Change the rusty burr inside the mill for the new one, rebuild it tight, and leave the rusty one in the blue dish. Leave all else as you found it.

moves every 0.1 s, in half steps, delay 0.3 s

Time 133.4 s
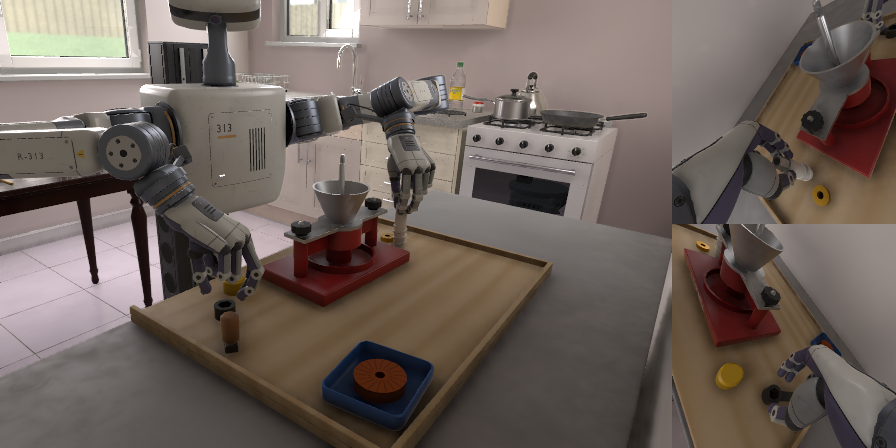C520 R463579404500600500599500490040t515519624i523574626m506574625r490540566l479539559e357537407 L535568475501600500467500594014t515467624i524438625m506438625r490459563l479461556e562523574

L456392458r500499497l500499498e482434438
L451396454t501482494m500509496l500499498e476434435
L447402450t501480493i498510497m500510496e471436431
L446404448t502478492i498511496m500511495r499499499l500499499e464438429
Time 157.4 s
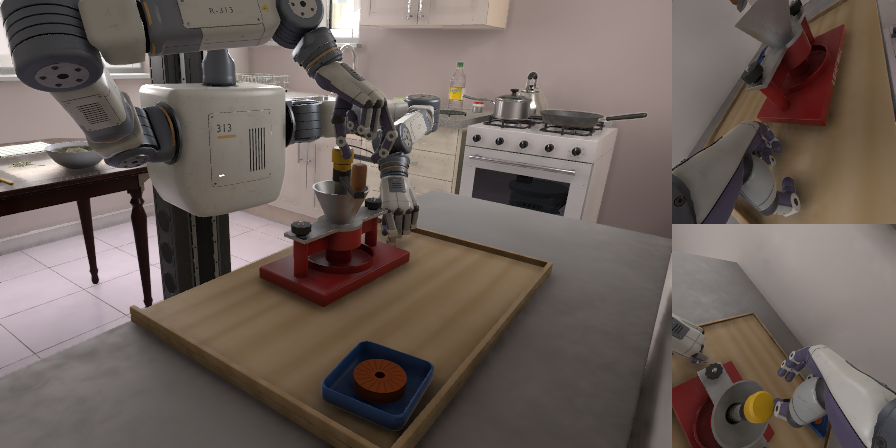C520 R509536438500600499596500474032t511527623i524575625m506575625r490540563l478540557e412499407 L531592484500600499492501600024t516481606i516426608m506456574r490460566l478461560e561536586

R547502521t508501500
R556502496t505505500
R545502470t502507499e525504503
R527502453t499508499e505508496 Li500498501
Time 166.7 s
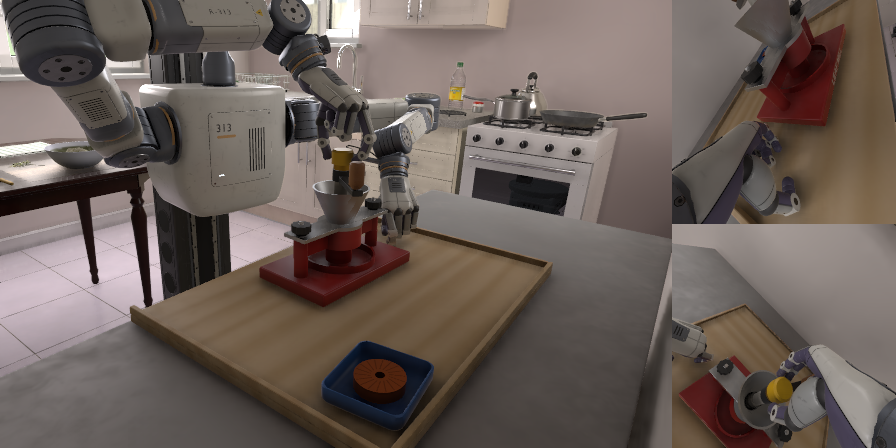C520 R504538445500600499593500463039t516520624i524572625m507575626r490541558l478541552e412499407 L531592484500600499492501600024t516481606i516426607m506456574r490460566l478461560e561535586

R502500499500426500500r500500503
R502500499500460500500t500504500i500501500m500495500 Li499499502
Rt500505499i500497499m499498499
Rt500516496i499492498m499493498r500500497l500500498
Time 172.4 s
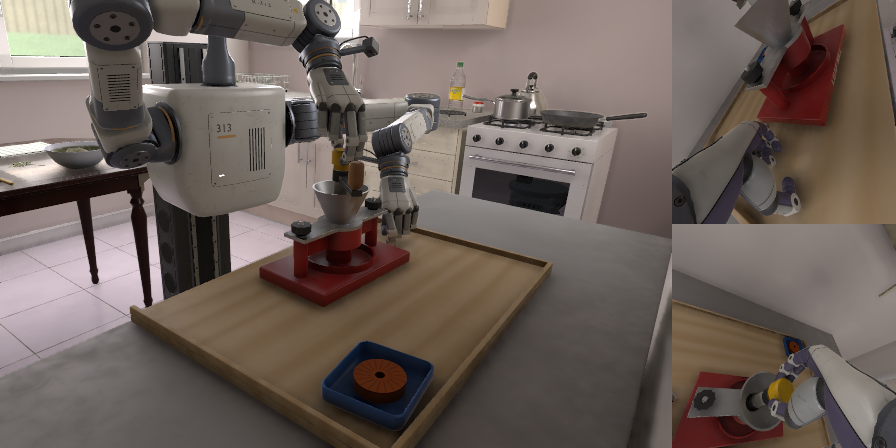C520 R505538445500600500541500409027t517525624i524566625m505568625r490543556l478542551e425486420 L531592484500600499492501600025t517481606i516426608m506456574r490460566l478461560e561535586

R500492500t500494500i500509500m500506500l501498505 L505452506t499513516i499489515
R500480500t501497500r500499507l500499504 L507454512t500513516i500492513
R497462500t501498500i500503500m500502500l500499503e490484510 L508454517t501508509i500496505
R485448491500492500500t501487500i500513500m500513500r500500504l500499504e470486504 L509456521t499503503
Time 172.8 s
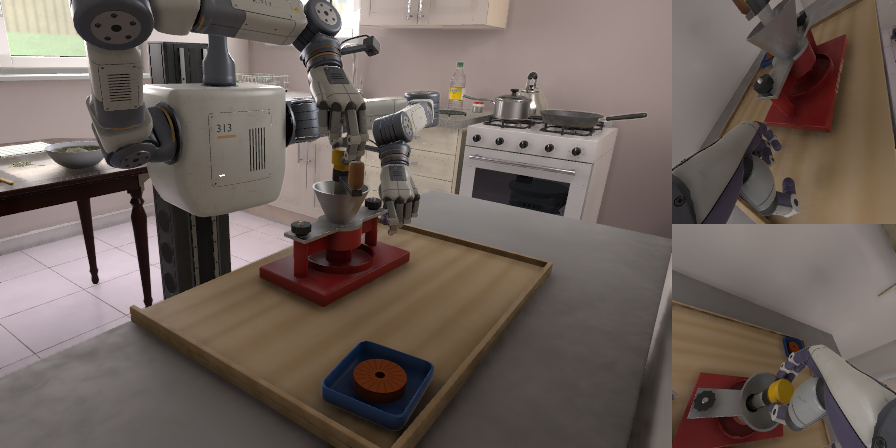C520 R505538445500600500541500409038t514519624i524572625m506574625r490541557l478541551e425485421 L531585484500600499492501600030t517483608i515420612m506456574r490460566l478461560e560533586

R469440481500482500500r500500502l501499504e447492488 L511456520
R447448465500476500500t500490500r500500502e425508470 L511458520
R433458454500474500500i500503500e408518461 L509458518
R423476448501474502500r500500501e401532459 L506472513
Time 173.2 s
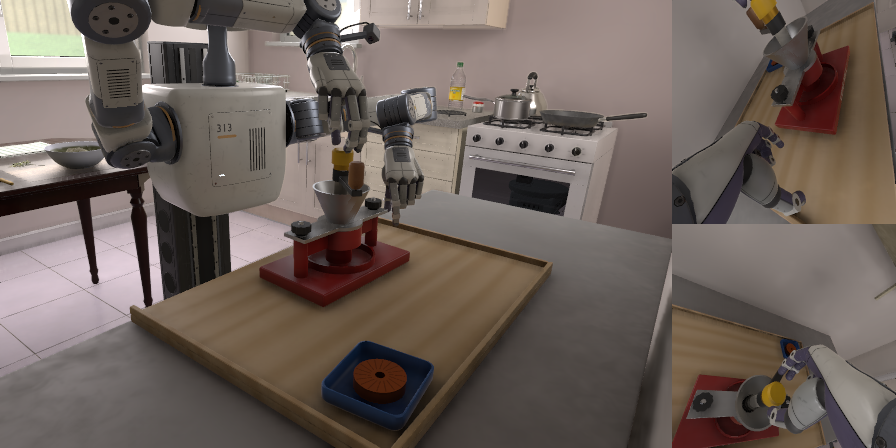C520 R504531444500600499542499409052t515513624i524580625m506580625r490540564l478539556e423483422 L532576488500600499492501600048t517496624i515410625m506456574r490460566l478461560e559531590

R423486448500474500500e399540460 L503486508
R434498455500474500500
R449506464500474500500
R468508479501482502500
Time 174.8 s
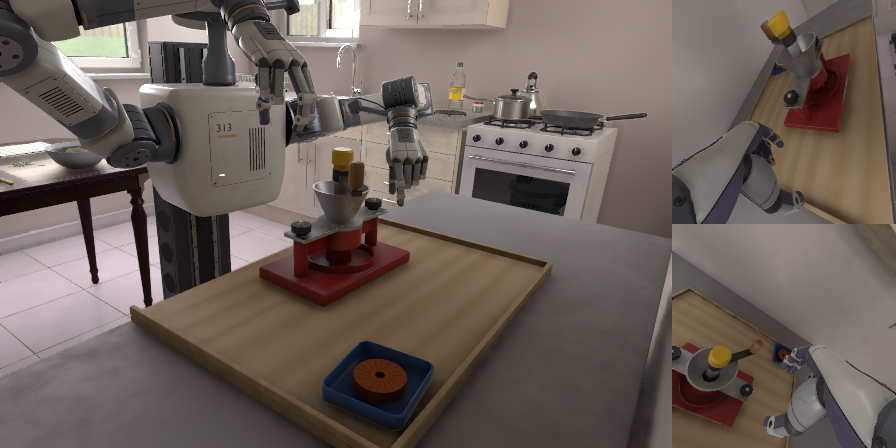C520 R481523429500600499570500429071t515503624i524590625m506590625r490540566l479539559e391495409 L534568491500600499492501600048t515496624i515410625m506456574r490460566l478461560e557530595

hold
hold
hold
hold
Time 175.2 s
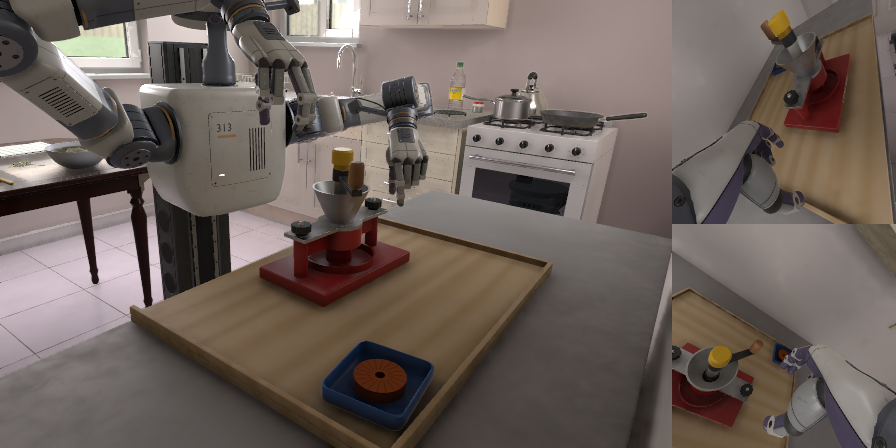C520 R481523429500600499570500429071t515503624i524590625m506590625r490540566l479539559e391495409 L534568491500600499492501600048t515496624i515410625m506456574r490460566l478461560e557530595

done
